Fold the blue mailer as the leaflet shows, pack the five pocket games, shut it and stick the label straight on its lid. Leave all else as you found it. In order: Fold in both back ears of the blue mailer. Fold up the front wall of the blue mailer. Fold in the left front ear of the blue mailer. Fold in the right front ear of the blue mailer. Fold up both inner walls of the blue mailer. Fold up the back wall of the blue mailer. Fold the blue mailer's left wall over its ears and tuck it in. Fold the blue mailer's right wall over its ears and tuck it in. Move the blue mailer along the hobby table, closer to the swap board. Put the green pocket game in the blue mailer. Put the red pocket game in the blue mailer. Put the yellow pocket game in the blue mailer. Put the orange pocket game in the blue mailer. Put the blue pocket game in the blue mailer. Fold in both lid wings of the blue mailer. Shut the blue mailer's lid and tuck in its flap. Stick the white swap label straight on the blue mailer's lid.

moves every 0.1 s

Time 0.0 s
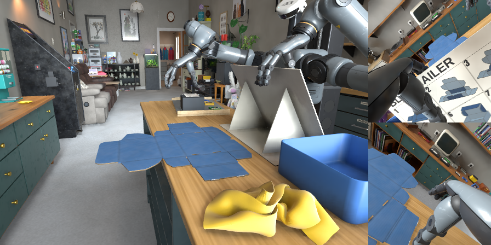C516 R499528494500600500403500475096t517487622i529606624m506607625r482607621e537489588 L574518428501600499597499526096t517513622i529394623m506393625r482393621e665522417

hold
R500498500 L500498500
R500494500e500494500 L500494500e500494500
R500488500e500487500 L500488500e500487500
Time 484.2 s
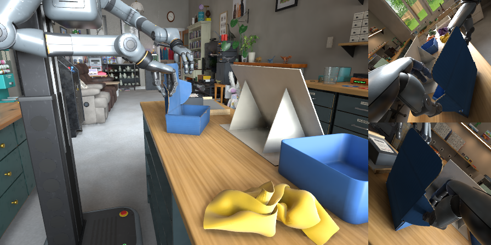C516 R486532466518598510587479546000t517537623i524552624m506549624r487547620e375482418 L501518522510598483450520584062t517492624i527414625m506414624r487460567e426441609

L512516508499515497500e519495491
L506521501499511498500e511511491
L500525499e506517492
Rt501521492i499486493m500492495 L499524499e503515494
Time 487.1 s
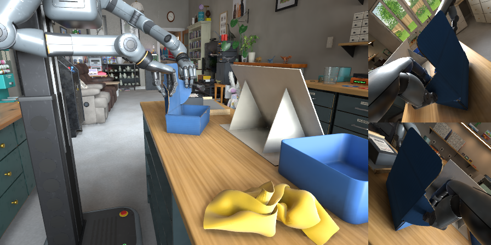C516 R486532466518598510587480545000t517537623i524551624m506549624r487547621e375482418 L504532524510597480464522591010t517469624i524444625m506442625r487460567e432446604

Lt500495500i500505500m500505500
Lt500495500m500505500
Lt500498499i500503499m500501499
Lt501490496i499506497m500503497r500500499
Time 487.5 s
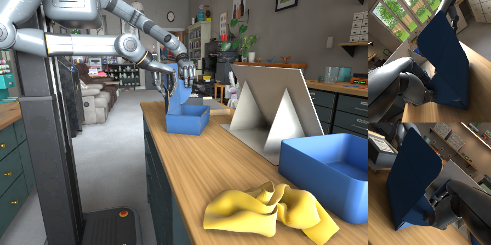C516 R486532466518598510587480546000t517537623i524551624m506549624r487547621e375482418 L504532524510597480464522591001t517465624i524448625m506447625r487460567e432446604

Lt502481492i499511495m500507495r500500497
Lt503476490i499513494m500510495
Lr500500497
Li499514494r500500497
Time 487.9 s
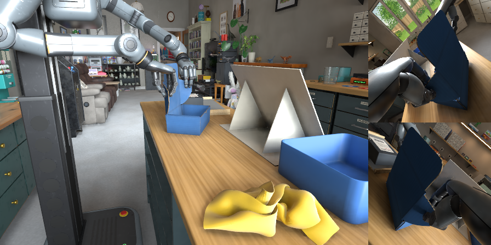C516 R486532466518598510587480546000t517536623i524551624m506549624r487547621e375482418 L504532524510597480464522591000t517462623i524449624m506448623r487460563e432446604

Lm500509495r500500497
R500500500500494500500 L495500500500502500500r500500497
R501500500500486499500 L489500500500503500500
R501500500501482499500 L486500499500503500500r500499497
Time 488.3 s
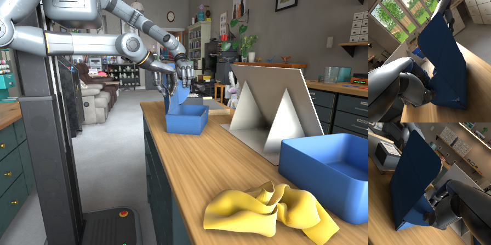C516 R486532466517598512580479557000t517537623i524551624m506549624r487547621e379482410 L501532524510597479466523591000t517463623i524449625m506449623r487460560e431446605

R501500501501482500500 L485499498500504500500
R501501502500482500500 L485500498500504500500
R501501503500482499500 L485500499500504500500r500499499
R500501503500482500500 L485501499501504500500
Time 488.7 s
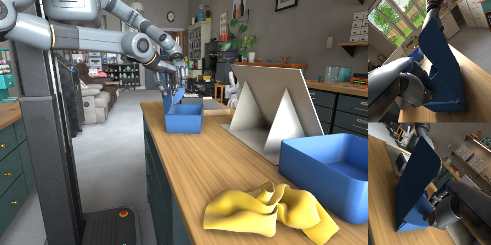C516 R486532467515598516561478576000t517537623i524551624m506549624r487547621e393477391 L494532524509597479472522593000t517463623i524449624m506449623r487458557e428446607

R500501503500481500500 L485500498501503501500
R500501504501481500500e542479471 L485500498500503501500r500499499e497496503
R500501504501482500500e542479476 L486501497500504500500
R499501505500482500500e544478480 L486501498500504500500
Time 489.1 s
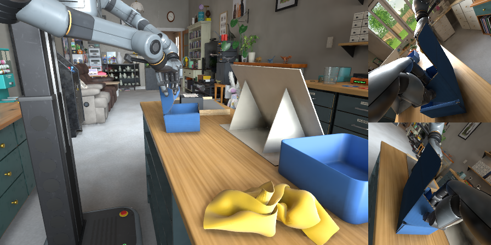C516 R486532469510598519537478590000t517536623i524551624m506549624r487547621e411468378 L488532523508598480477522595000t516463623i524449624m506449623r486457557e426444609

R498501506500481500500e544478485 L485500498500504501500
R498501506500481500500 L485500498500504501500
R499501506500482500500 L486501498500504500500
R498501506500482500500 L486501498500503500500
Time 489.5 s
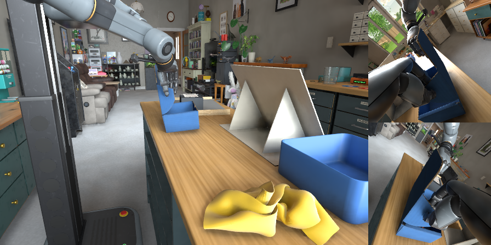C516 R486532471505598521511479597000t517536623i524551624m506549624r487547621e429460373 L482532522507598480483521596000t516463623i524449625m506449623r486457556e424444610

R497501507501482500500 L486500498500503501500
R497501508500482500500 L486500497500504501500
R497501509500481500500 L486500497500504500500
R496501509500481501500t502521492m500493496r500498499 L487500497500504500500
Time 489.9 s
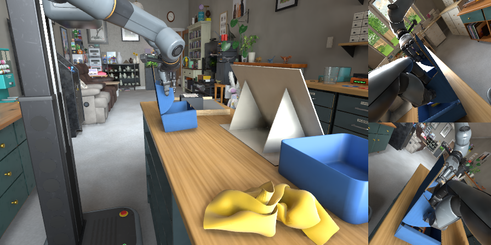C516 R485532473500598521483479596000t517536623i524551624m506549624r487547621e439459375 L475532521506598480488521597000t517463623i524449625m506449623r486457556e422443611

R495500508500482501500 L487500497500504501500
R495500508500482500500 L487500497500503501500
R495501509500482500500 L487501497500503500500
R496501507500487500500 L491501498500503500500e501498500
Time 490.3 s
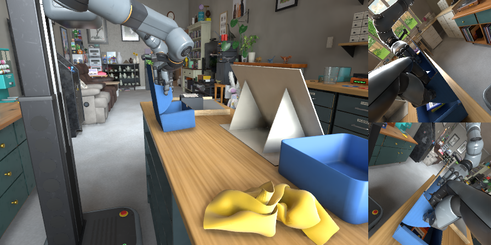C516 R483532476495598520459480589000t517536623i524551624m506549624r487547621e446463380 L470532520504598480493521598000t516463623i524449625m506449623r486457556e421443611

L496501499
hold
hold
R505502503499501506500 L505502502499499506500
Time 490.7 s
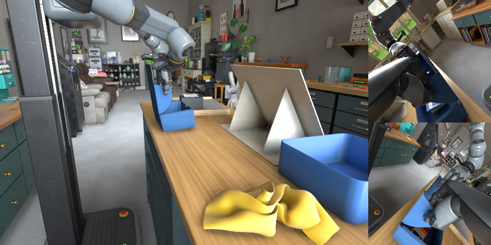C516 R483532476493598519457480588000t517536623i524551624m506549624r487547621e448463381 L470532520503598480493520598000t516463623i524449625m506449623r486457556e421442611

R511504504497501511500 L511504504497499511500
R515506505497501513500 L515505504496499513500
R515507505497501513500 L515506504496499513500
R513507504496501513500 L513507504497499513500
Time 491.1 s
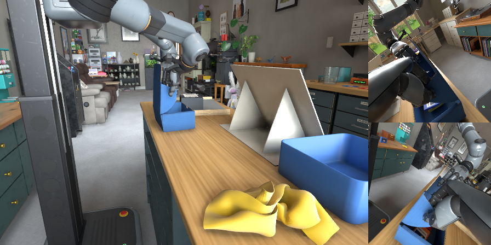C516 R489533478476596515462477590000t517536623i524551624m506549624r487547621e455467387 L475534522485596475488523596000t517463623i524449625m506449623r486457556e425447608

R511508503496501513500 L512508504497499513500
R510509503496502513500 L511509504496498513500
R510511503497501514500 L511510504496499513500
R511512504497501515500 L512511504496499514500e517514482
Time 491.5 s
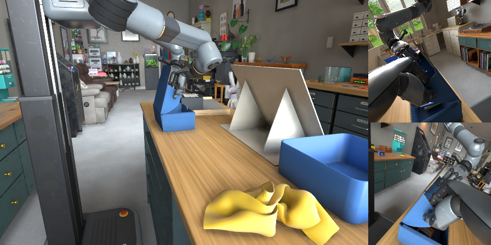C516 R493536479457590511469474592000t517536623i524551624m506549624r487547621e462471396 L480537523467589470481525595000t517463623i524449625m506449623r486457556e430454603

R510513504496500515500 L512512503496500515500
R509514503495500515500i499486493r500497498 L511512502496500516500
R508515503495500516500 L510513502496500516500
R508516503495500517500 L509514502496500516500
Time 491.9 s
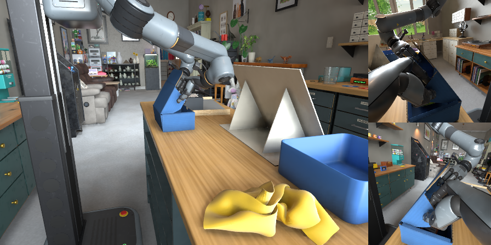C516 R497541480437577505475474593000t517536623i524551624m506549624r487547620e469474410 L483542525447577464475526593000t517463623i524449625m506449623r486457556e438461592

R507516503496500516500 L508514502496500516500
R503511502497500510500 L505509501497500510500
hold
hold
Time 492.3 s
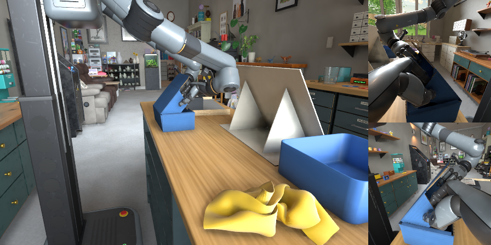C516 R499544480428569503479474594000t517536623i524551624m506549624r487547620e474475422 L485545525438568462472526592000t517463623i524449625m506449623r486457556e443466581

L499499499
Lt505478491
hold
Rt501515495i499490495m500496498r500499500
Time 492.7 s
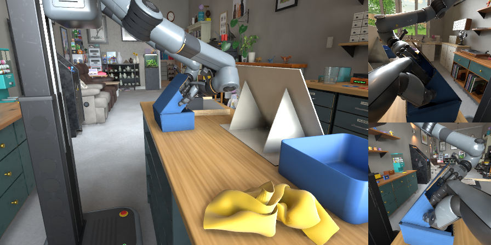C516 R498544480428569502479474594000t517536623i524551624m506549624r487547620e474475421 L485545525438569462472526592000t517463623i524449625m506449623r486457556e443466581

Rt500504499i500497499m500499499
Rt500499500i500501500m500501500r500501500
Rt500499500i500501500m500501500
Rt500498500i500502500m500502500r500503500
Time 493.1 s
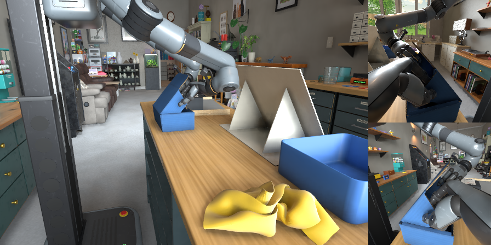C516 R498544480428569502479475594001t517534623i524553624m506550624r487548620e474475421 L485545525438569462472526592000t517463623i524449625m506449623r486457556e443466581

Rt500498500i500502500m500503500r500503500
Rt500494500i501508500m500509500r499508500
Rt499488500i501514501m500516501r499516501
Rt499481500i502517501m500515501r498520501
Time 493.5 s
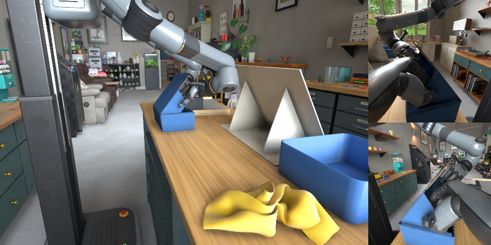C516 R498544480428569502479475594015t517528623i525560624m506559624r487556621e474475421 L485545525438569462472526592000t518463623i524449625m506449623r486457556e443466581

Rt500489500m500514501r499514500
Rt500497500m500508500r499510500
Rt500503500
Ri500501500
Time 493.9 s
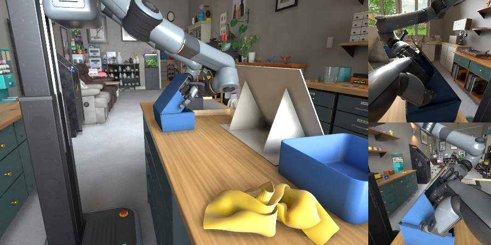C516 R498544480428569502479475594037t517519623i526573625m506573625r485573621e474475421 L485545525438569462472526592000t518463623i524449625m506449623r486457556e443466581

Rm500501500
Rt500501500
hold
R501499500501500500500
R505495500505504502500 Lt503478491i499515493
R509492501509508504500
R510491500511510504500
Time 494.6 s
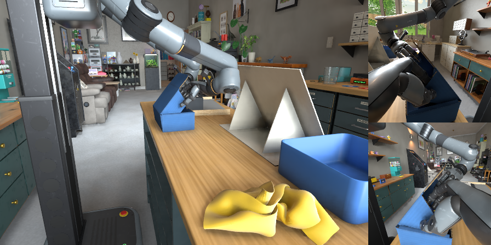C516 R500542481427567512485467593037t517520623i526573625m506573625r485573621e474476422 L485545525438569462472526592000t517463623i524449625m506449623r486457556e443466581

R510491499511510504500
R511491496509509504500
R512492492507507504500
R512494482505505502500
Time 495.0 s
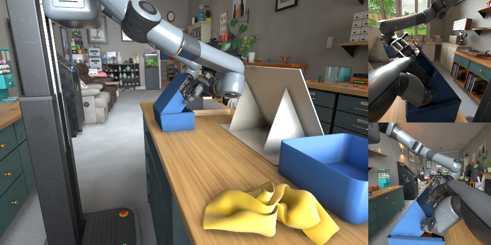C516 R505538480426560530500454589037t517520623i526573625m506573625r485573621e473476422 L485545525438569462472526592000t517463623i524449625m506449623r486457556e443466581

R511496474
R509498467499499499500
R507499469498497498500
R503500481
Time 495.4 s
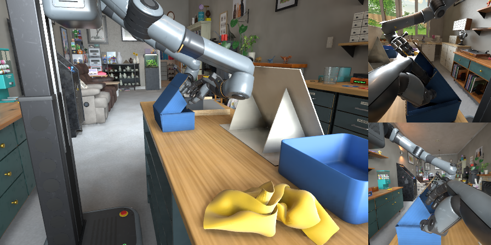C516 R509537467427560531499453589037t517520623i526573625m506573625r485573621e475473420 L485545525438569462472526592000t517463623i524449625m506449623r486457556e443466581

R501500494499499500500
hold
hold
R499496495498506496500t500497500i500504500m500503500r500504500e488497466
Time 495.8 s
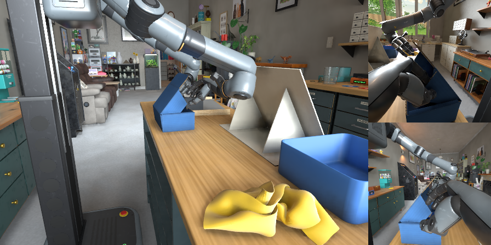C516 R509537466426561530499454589037t517520623i526573625m506573625r485573621e476473420 L485545525438569462472526592000t517463623i524449625m506449623r486457556e443466581

R496491491497512492500t500491500i501509500m500509500r499509500e474495440
R492489488497514491500t500486500i501514500m500514500r499514500
R492488489497514491500t500483500i502516500m500517500r499516500
R493488491496515491500t500482500i502517500m500518500r498517500
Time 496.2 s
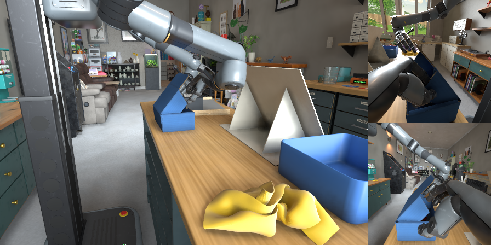C516 R508533462442571539510459591063t517507624i527587625m506587625r484587621e464470397 L485545525438569462472526592000t517463623i524449625m506449623r486457556e444466581

R493489492496515491500t500482499i501514500m500518500r498518500
R492490493497515491500t500486498i501510499m500514499r499511500
R491491494498515491500i501508498r499508499
R489492496498515492500t500496499m500504500
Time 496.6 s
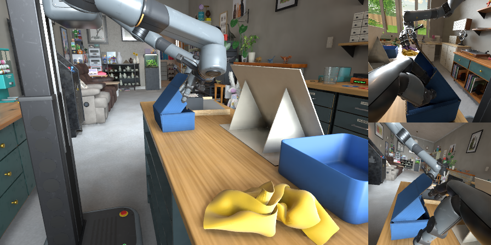C516 R505529459462581545525461589096t517489622i529603624m506606624r482604621e450462381 L485545525438569462472526592000t517463623i524449625m506449623r486457556e443466581

R488493498498515492500r500503500e473477476 Lt502479492
R487495501498515492500e475477480
R487496502498515492500
R486496503498515492500
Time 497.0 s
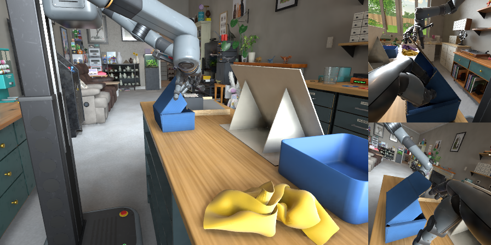C516 R500527459483586549540461583096t517487622i529606623m506608625r482607621e438453372 L485545525438569462472526592000t517463623i524449625m506449623r486457556e443466581

R484497504498516492500
R484498506498516492500
R484498507499515492500
R483499509499515492500
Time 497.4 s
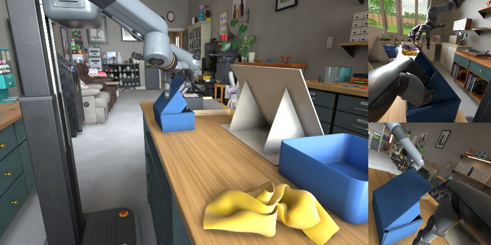C516 R494525461505588548553457573096t517487622i529606623m506608625r482607621e430444368 L485545525438569462472526592000t517463623i524449625m506449623r486457556e443466581

R482500511499516492500
R481502514498516492500e504495500
R480504518498516493500e501509502
R477507524498516493500e492528506
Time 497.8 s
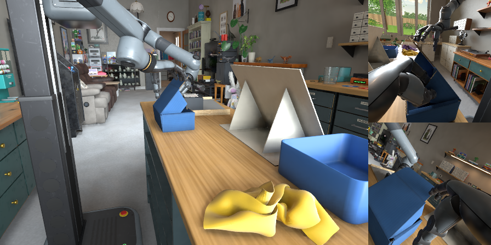C516 R486526467526587542564452560096t517487622i529606623m506608625r482607621e430443367 L485545525438569462472526592000t517463623i524449625m506449623r486457556e443466581

R475509531498516493500e481546511
R474513536498514495500e473557520
R474516540498513496500
R474517542498512497500
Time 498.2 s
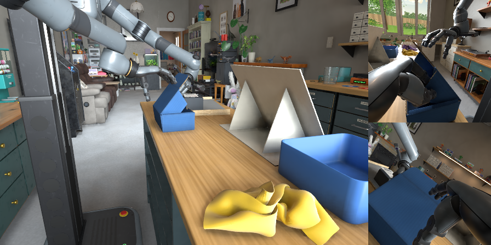C516 R476532482542585532572448546096t517487622i529606623m506608625r482607621e419466376 L485545525438569462472526592000t517463623i524449625m506449623r486457556e443466582

R476517541498510497500
R490515529498506498500
R505513513
R511510503
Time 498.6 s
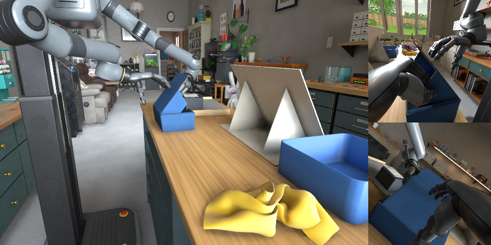C516 R471538495548584525574446540096t517487622i529606623m506608625r482607621e411481389 L485545525438569462472526592000t517463623i524448625m506449623r486457556e443466582

R509507500
R505503501
Rm500499500
hold
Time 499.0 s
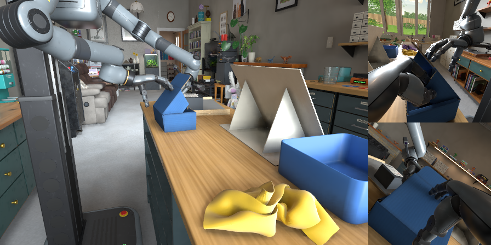C516 R473540495548584525574446540096t517487622i529606623m506608625r482607621e412482389 L485545525438569462472526592000t517463623i524448625m506449623r486457556e443466581

R500501500
Rm500499500
Lt502483493i499513494m500506497
R500502500m500498500 Lt500493498i500505498m500502499
R500502500 Lt500501500i500499500m500499500
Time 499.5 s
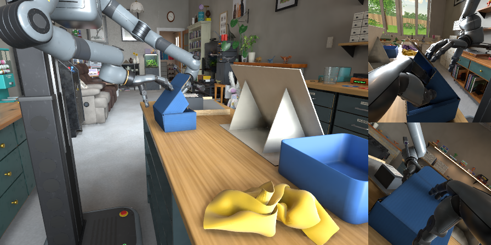C516 R473540495548584525574446540096t517487622i529606623m506608624r482607621e412482389 L485545525438569462472526592000t517463623i524448625m506449623r486457556e443466582

R500503500m500498501 L500500500500499500500t500501500i500499500m500499500
R500503500 L500499500500498500500t500502500i500498500m500498500
Rm500498501 L502496502496494499500t500502500i500498500m500498500
R501502500 L505492504491490499500t500504500i501494500m500494500r500500501
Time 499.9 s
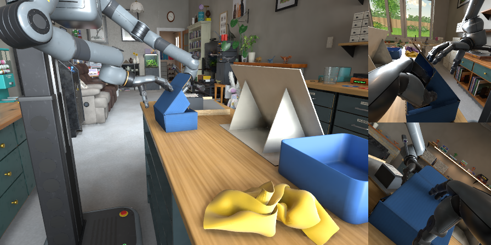C516 R473541495547584525574446540096t517487622i529606623m506607625r482607621e412482390 L486544525441568455466530589005t517467623i524445625m506447623r486457556e442466584

L507491506489488499500t500510500i501486500m500487501r500501505
L508491506488488498500t500515500i502484500m500482501
L507491509490489498500t500511500i501486500m500485501r500501505e482512506
L505492513492490498500t500505500r500501505e480512506
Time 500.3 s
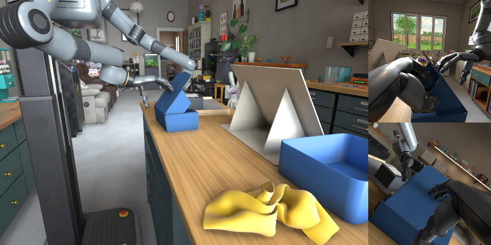C516 R473541495547584525574446540096t517487622i529606623m506606625r482607621e412482390 L489539528452560436453544577035t517480623i526428625m506429624r487459562e435470587

L499494520494493499500r500501505e481508508
L493497527497496499500e481506510
L488498531500499500500
Rm500501500 L486498531502500500500
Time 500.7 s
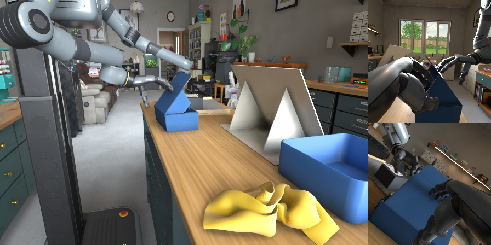C516 R473541495547584525574446540096t517487622i529606623m506606625r482607621e412482390 L486538540457559432449546573037t517480623i526427625m506427624r487459566e427472592

L490499520502501500500
L496500507
hold
hold
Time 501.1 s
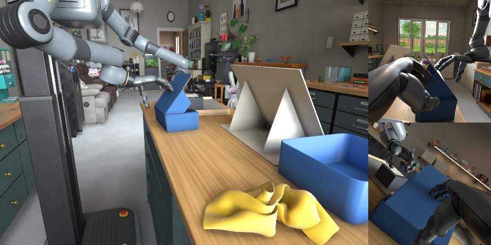C516 R473541495547584525574446540096t517487622i529606623m506607625r482607621e412482390 L484537543456560433450546574037t517480623i526427625m506427624r487459566e425471594

R500500500
hold
hold
R505503500500498500500 L505497500506498496500t500495500i499506499m500504500
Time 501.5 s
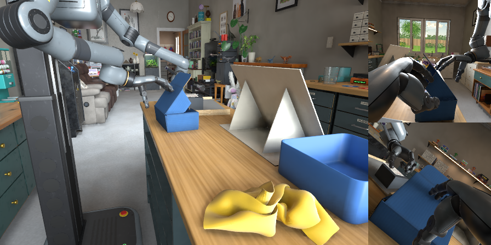C516 R473541495547584525574446540096t517487622i529606623m506607625r482607621e412482390 L484537543457561434450545574037t517480623i526427625m506427624r487459566e425471594

R509505501500496500500 L509494500512496493500
R510506502 L510492500513496492500t500495500i499505500m500504500
R510507502 L510492499513496492500t500496500i500503500m500504500
R509508503500500502500 L511492499514496491500t500496500i500504500m500504500
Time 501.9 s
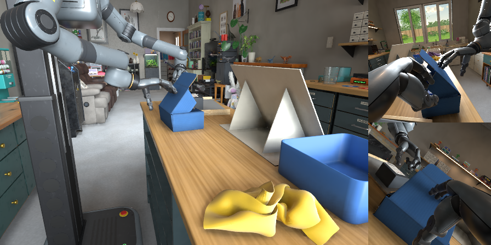C516 R478544496547584527573446543096t517487622i529606623m506608624r482607621e416483390 L489535543469578446450535579025t517474623i525433624m506432624r487459566e420466601

R509508504499500503500 L511493499514496491500t500496500i500504500m500504500
R509509503498500503500 L510493499513496492500t500496500i500504500m500504500e496481513
R508508502498500504500m500498500 L510493499513496492500t500496500i500504500m500504500
R507508501497500506500 L511493500513496491500t500496500i500504500m500504500
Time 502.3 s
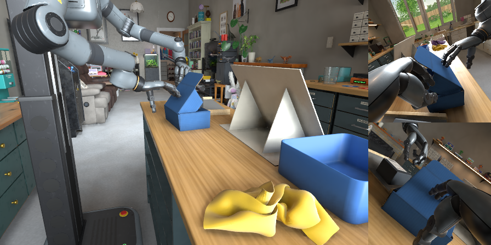C516 R481547497542587525576451544096t517487622i529606623m506607624r482607621e420484392 L494532544483591462450525583015t517469623i525438624m506437624r487459566e418458607

R506507501496500507500m500498501 L510493499512496492500t500496500i500504500m500504500
R504504501497500505500 L506495499508498495500t500496500i500504500m500504500
Lt500496500i500504500m500504500
Lt500496500i500505500m500504500
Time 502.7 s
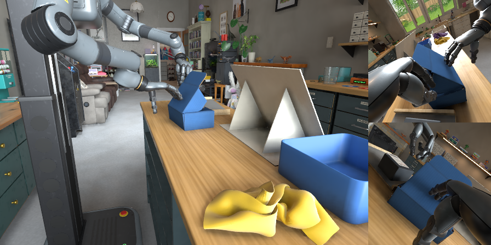C516 R482549497538590522578457545096t517487622i529606623m506606625r482607621e425484393 L497531544489595470449520583006t517464624i524443625m506442624r487459566e417453609

Lt500496500i500505500m500504500
Lt500496500i500505500m500504500
Lt500496500m500505500
R499498499m500501499 L499500502501500499500t500499500i500501500m500501500
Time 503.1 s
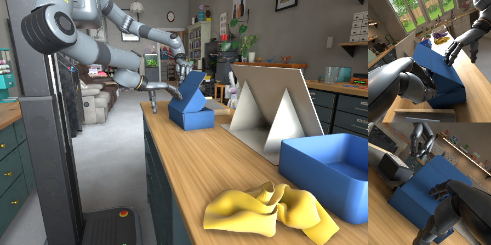C516 R482549497538590522578457545096t517487622i529606623m506606625r482607621e425484393 L497531544489595470449520584000t517461624i524447625m506447624r487459566e417453609

R496484494 L491500512505502497500t501489496i499506498m500505498r500500499
R493468488e498483481 L482500524509504495500t503475489i499514494m500511494r500500497
R490461484e498478477 L478499529511505494500t505464480i498521490m500517490
R490463485e500478478 L478499527510505494500t506464478i498522489m500516490r500500497
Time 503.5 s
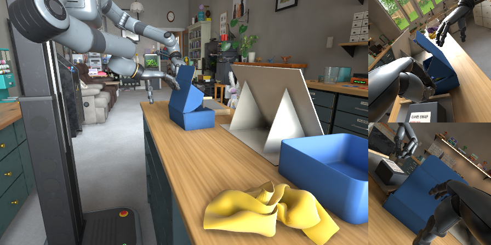C516 R479535492537590522578457545096t517487622i529606623m506607624r482607621e424478386 L489531554496599484455513589000t516455622i524448625m506452623r487459564e411447613

R494477491e501487487 L486500516506504496500r500500497
Re500496496 Lr500500497
Lr500500497
L502500500t507467480r500500497
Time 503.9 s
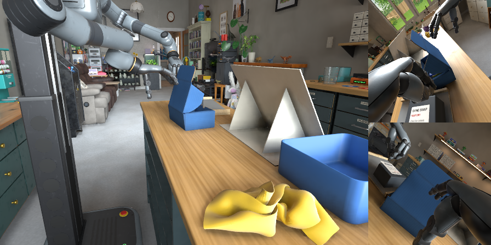C516 R478532490537590522578457545096t517487622i529606623m506607624r482607621e425474382 L487531557498599487458511590000t516454621i524448625m506452622r487459560e408445615

hold
Lr500499498
L499499499r500499498
R499500499
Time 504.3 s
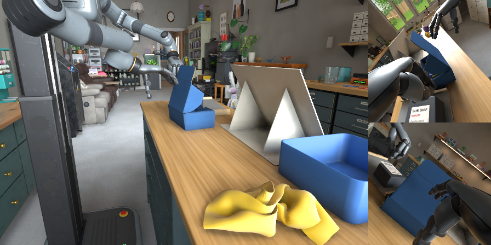C516 R478532490537590522578457545096t517487622i529606623m506607624r482607621e425475382 L487531557498599487458511590000t516454621i524448625m506452622r487458557e408445615

L500500500r500499499
R500500500
hold
Lr500499500
R500499501
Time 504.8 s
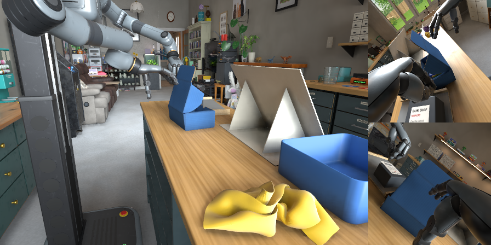C516 R478532490537590522578457545096t517487622i529606623m506607624r482607621e424474382 L487531557498599487458511590000t516454621i524448625m506452622r486457557e408445615

R503497503502499499500
R507493508505498497500
R511487513508498495500
R513481519511497493500
